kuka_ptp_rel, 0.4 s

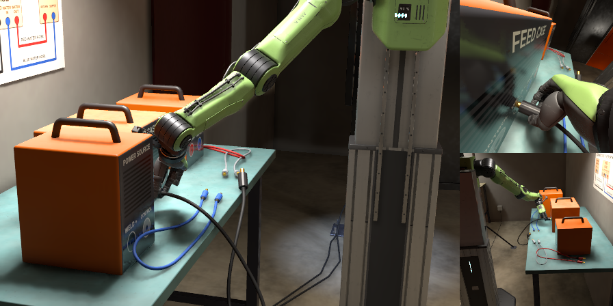R joints 33 35 33 -100 162, 358 -582 60, -1 -33 -94, -100 7 -1, 20, tips 16 28 124, 24 63 126, 5 62 125, -10 43 56. Torso joints 881. Base. Camera 1846 -120 588, -95 -18 -27, -19 98 1

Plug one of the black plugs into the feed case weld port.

PTP_REL {A1 0.06, A2 -0.02, A3 -0.11, A4 0.07, A5 0.00}
GRIP(5.1)
SET_thumb({thumb_x -1.5, thumb_y 0.5, thumb_z -0.8})
